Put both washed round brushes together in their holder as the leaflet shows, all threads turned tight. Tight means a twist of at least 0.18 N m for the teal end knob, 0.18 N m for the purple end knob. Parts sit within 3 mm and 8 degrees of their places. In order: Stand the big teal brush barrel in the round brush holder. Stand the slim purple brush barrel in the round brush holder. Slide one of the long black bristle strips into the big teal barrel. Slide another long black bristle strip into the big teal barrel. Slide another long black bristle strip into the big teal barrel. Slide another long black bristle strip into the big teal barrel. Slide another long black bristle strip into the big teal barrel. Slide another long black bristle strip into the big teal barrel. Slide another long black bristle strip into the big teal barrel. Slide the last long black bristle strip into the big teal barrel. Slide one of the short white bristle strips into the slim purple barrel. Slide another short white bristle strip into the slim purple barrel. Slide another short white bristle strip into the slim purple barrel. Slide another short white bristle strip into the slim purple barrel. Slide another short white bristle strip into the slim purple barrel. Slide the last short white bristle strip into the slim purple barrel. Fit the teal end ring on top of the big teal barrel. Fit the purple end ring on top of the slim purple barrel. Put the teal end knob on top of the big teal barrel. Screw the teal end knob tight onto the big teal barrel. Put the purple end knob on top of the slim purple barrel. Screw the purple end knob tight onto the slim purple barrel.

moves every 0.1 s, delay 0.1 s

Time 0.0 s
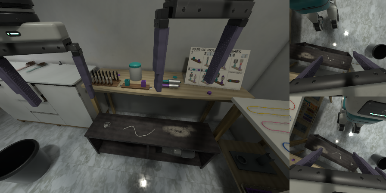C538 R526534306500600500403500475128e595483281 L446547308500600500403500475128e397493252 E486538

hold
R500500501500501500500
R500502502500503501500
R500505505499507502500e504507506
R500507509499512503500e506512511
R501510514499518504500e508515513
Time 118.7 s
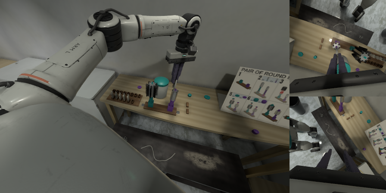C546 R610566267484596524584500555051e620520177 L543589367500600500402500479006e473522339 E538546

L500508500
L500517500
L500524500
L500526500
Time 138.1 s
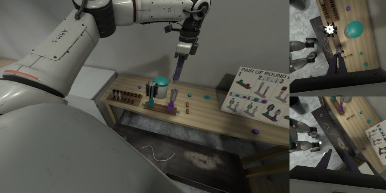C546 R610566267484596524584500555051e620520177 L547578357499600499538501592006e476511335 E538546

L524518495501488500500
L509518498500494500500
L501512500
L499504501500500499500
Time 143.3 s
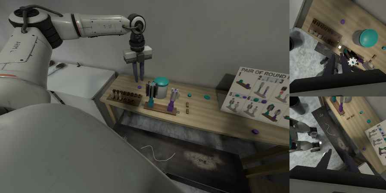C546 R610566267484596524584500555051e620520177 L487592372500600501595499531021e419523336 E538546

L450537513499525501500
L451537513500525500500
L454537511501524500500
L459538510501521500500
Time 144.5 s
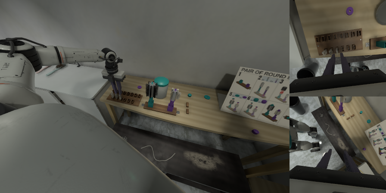C546 R610566267484596524584500555051e620520177 L455624380500600500596500473021e404535329 E538546

L499513501e504498502
L499517500
L500516500
L500515500
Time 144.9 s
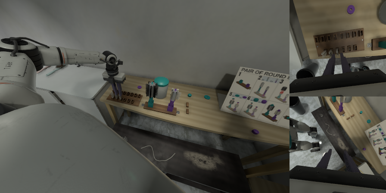C546 R610566267484596524584500555051e620520177 L455629380500600500596500473021e406536330 E538546

L500512500
L500506500
hold
hold
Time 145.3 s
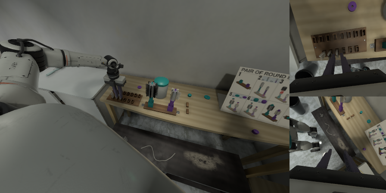C546 R610566267484596524584500555051e620520177 L455633381500600500596500473021e407536331 E538546

L500500500500500500479
hold
hold
hold
hold
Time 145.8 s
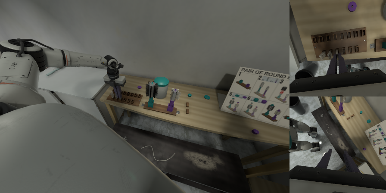C546 R610566267484596524584500555051e620520177 L455633381500600500596500473006e407536331 E538546

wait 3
L500490500
L500477499
L503465499
L508457498499499500500
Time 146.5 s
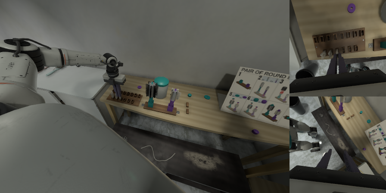C546 R610566267484596524584500555051e620520177 L455627380500600501596500473006e404535329 E538546

L518454494499496500500
L528455490500494501500
L535456488500494501500
L538457488499493500500
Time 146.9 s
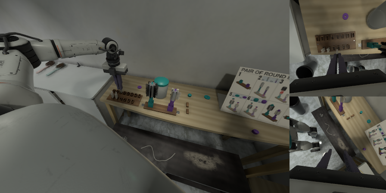C546 R610566267484596524584500555051e620520177 L464607377500600501598500479006e407531330 E538546

L538458487499492500500
L539458487499492500500
L540459487500493500500e528476510
L542462486500493500500
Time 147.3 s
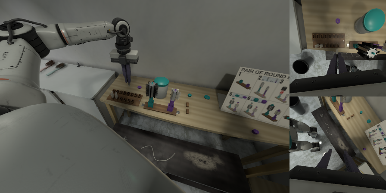C546 R610566267484596524584500555051e620520177 L481588372500600500600500491006e418522335 E538546

L546469485500492500500
L550478483499492499500
L554489482500492499500
L555497482500492500500
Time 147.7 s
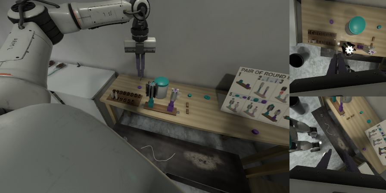C546 R610566267484596524584500555051e620520177 L502576365500600500600500503006e435515339 E538546

L556501482500493500500
L556503482500493499500e548491500
L556503481500493499500
L554503482501493499500
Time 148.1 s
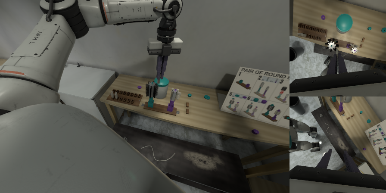C546 R610566267484596524584500555051e620520177 L526576356499600500599501514006e457511339 E538546

L549509484501493499500
L541515487500494499500
L524519492500496499500
L509518497
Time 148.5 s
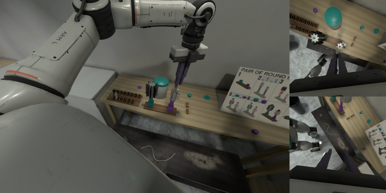C546 R610567267484596524584500555051e620521177 L546581350499600500597501523006e473514336 E538546

L501511500
hold
hold
hold
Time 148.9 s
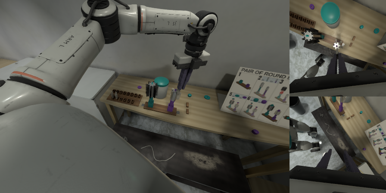C546 R610566267484596524584500555051e620521177 L547585349500600500597500524006e473515337 E538546

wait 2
L500501501500499500500
L499503501
L499505501500499500500
L499505500
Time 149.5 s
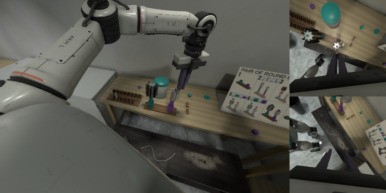C546 R610567267484596524584500555051e620521177 L547586350500600500597500525006e473515337 E538546

L500505500
L500505500
L500504500
hold
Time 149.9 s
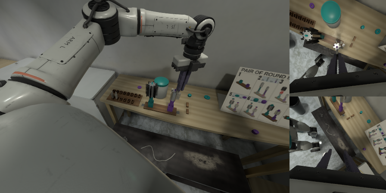C546 R610567267484596524584500555051e620521177 L547588350500600500597500526006e473516337 E538546

hold
hold
L500508500
L500517500
L500524500
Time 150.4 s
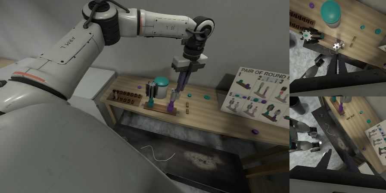C546 R610566267484596524584500555051e620521177 L547591350500600500597500526006e473518338 E538546

L501525500
L500522500
L500517500
L500514500
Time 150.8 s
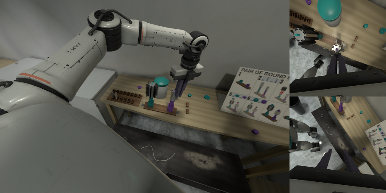C546 R610567267484596524584500555051e620521177 L547601350500600500597500526006e473522339 E538546

L500510500
L500505500
hold
L500501500
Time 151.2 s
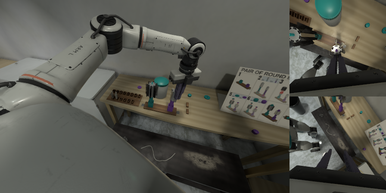C546 R610566267484596524584500555051e620521177 L547604350500600500597500526006e474523339 E538546

hold
L500501500500500500510
L500501500500500500509
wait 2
L500497500
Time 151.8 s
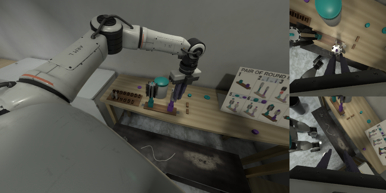C546 R610567267484596524584500555051e620521177 L547605350500600500597500526015e474524339 E538546

L500487500
L499476500
L494466502500501500500
L485462505500502500500
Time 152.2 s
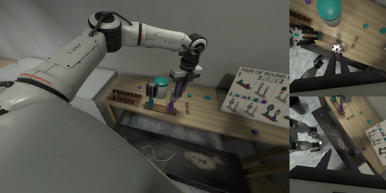C546 R610567267484596524584500555051e620521177 L546597350500600500597500525015e472519339 E538546

L466473511500505500500e467484503
L448489517499507501503
L440496520499508501500
L439497520500508500505
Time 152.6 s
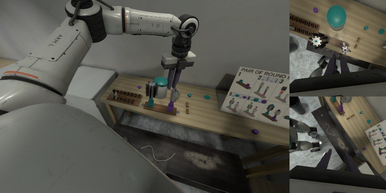C546 R610566267484596524584500555051e620520177 L529587356500600500598500517016e453515341 E538546

L439498519500508500500
L439499520500509501500
L440504520500509501500
L441510519499509501500
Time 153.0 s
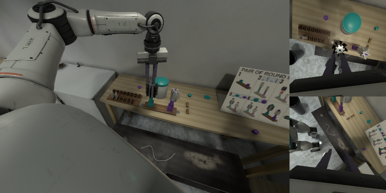C546 R610566267484596524584500555051e620521177 L503587364501600501600499504020e429520339 E538546

L443519518499508501500e460514488
L446527518500508501500
L448531518501509501500
L448534517500509501500
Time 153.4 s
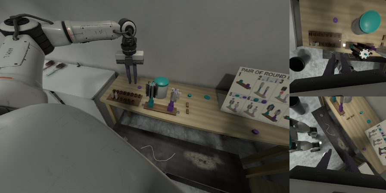C546 R610566267484596524584500555051e620521177 L478596372500600500600500491020e412527333 E538546

L449534517500508500500
L449533517500508500500
L454535515501508500500
L462536512501507501500
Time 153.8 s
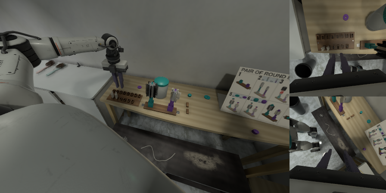C546 R610566267484596524584500555051e620521177 L456611380500600499598499478020e402535327 E538546

L477531507
L490524503500502500500
L497513501
hold
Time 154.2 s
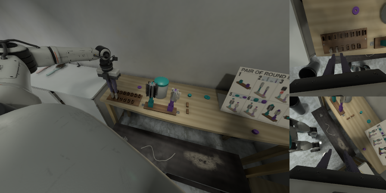C546 R610566267484596524584500555051e620521177 L447624382500600499596500473020e401537326 E538546

hold
hold
hold
L501507501
L501513501
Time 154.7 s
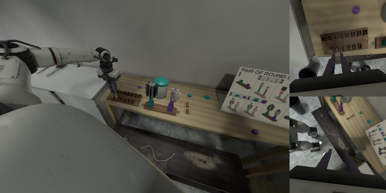C546 R610566267484596524584500555051e620521177 L447625383500600500596500473020e402537327 E538546

L500516500
L500517500
L500515500e504499503
L500512500e503499502
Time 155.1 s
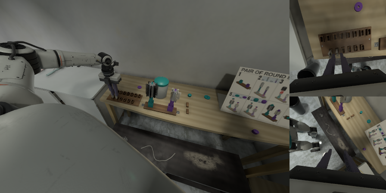C546 R610567267484596524584500555051e620521177 L447632383500600500596500473020e404538328 E538546

L500506500e501500500
hold
L500500500
L500500500501500500480
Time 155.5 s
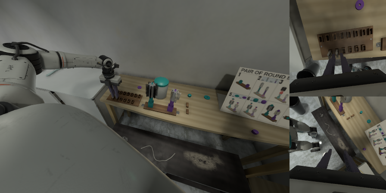C546 R610567267484596524584500555051e620521177 L447634383500600500596500473020e404538328 E538546

hold
hold
hold
hold
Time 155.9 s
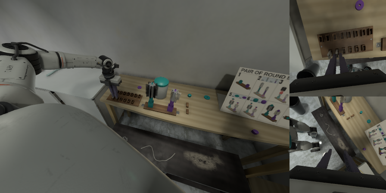C546 R610567267484596524584500555051e620521177 L447634383500600501596500473006e404538328 E538546

hold
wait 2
L500488500
L500475500
L505462498
